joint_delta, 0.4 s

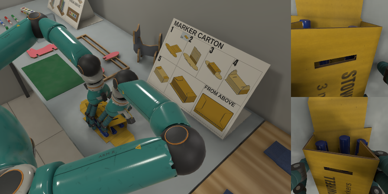R joints 129 65 -91 117 -69 62 75, 433 -51 42, -11 29 -95, -99 -1 11, 73, tips 0 -51 145, 12 39 146, -12 40 146. L joints 123 51 -82 115 -88 76 92, 441 9 19, 4 -12 -99, 100 1 4, 117, tips 0 67 145, 12 -68 146, -12 -66 147. Torso joints 305. Base. Camera 158 -535 712, 47 52 -71, 74 -68 -1

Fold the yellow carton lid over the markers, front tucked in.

R500500500499500500499551t500472498i500529500m500526500 L497500493511474493515485t500500500i500514504m500499500 B500500500
